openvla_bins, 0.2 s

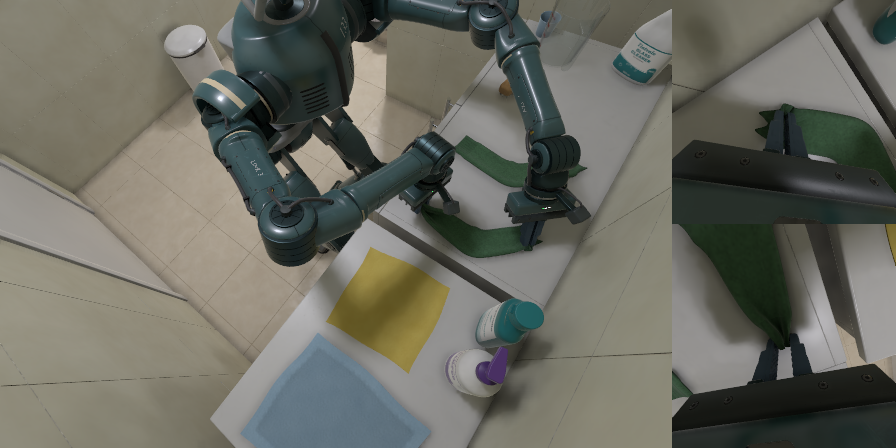R 203 -46 783, 12 40 91, -77 62 -16, 18. L 422 33 714, 16 75 65, -99 14 9, 4. Base. Camera 878, -12 -40 -91

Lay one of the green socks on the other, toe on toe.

128 128 128 127 128 128 20 128 128 128 128 128 128 14 128 128 128
